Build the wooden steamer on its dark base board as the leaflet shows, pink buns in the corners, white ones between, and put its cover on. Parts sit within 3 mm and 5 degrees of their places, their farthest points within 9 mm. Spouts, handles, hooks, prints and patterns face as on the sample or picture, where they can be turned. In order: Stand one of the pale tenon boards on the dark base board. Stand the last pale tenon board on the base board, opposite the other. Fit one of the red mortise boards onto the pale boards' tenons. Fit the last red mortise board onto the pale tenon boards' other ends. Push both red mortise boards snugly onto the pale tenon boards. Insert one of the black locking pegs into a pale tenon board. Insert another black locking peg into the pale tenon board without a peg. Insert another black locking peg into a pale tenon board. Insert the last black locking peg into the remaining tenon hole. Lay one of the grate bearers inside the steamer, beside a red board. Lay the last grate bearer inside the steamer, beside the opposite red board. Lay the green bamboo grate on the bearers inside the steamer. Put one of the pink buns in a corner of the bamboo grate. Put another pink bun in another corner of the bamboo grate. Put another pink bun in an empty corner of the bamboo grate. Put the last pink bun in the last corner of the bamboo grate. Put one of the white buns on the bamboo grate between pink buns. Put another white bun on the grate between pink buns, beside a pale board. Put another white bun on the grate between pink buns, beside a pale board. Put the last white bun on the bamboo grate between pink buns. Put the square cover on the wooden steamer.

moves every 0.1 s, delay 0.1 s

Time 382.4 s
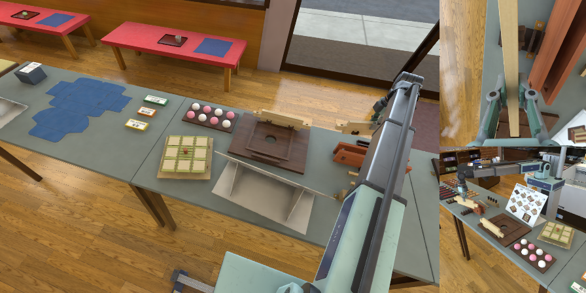C553 R676678416500600500498500400015e662621395

R432495488500449500500
R433498488500448501500
R432499488500448501500
R433500488499448500500
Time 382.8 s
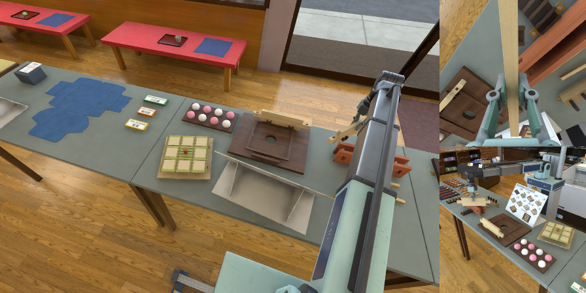C553 R654675412500600500552500415015e641619390

R433500488500448500500
R432500488500448500500
R433500488500448500500
R432499488500448500500
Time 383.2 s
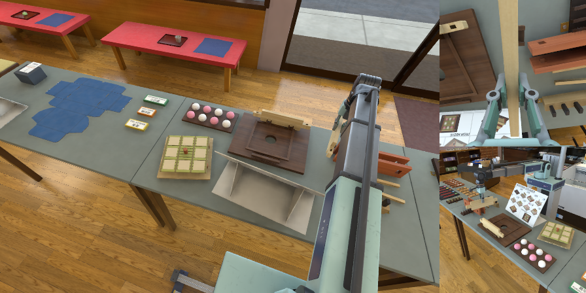C553 R632676408500600500591500458015e621619386

R432499488500448500500
R432499488499448500500
R433500487499448500500
R433500487499448501500
